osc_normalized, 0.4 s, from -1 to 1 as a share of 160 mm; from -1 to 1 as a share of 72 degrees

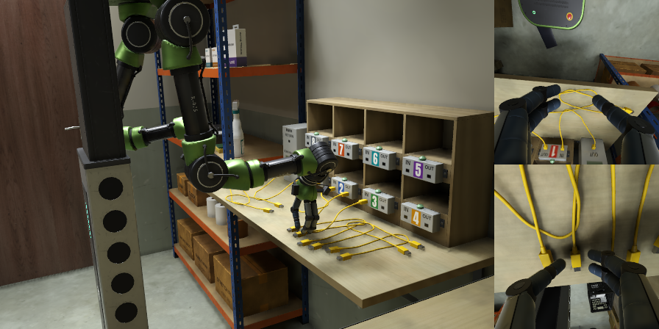R 423 -200 891, -15 -5 -99, 1 -100 5, 33, tips 0 -25 146, 12 25 147, -12 25 147. L 284 218 977, 27 0 -96, 0 100 0, 46, tips 0 32 145, 12 -32 146, -12 -31 146. Base. Camera -244 -1295 1402, 40 89 -23, 91 -42 -5

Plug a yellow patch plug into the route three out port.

[0.000, 0.003, -0.056, 0.002, -0.002, 0.001, 0.72, 0.000, 0.037, 0.000, 0.000, -0.035, 0.000, 0.000, -0.035, 0.000, 0.000, 0.000, 0.000, 0.000, 0.000, 0.000, 0.26, 0.000, 0.000, 0.000, 0.000, 0.000, 0.000, 0.000, 0.000, 0.000, 0.000, 0.000, 0.000]
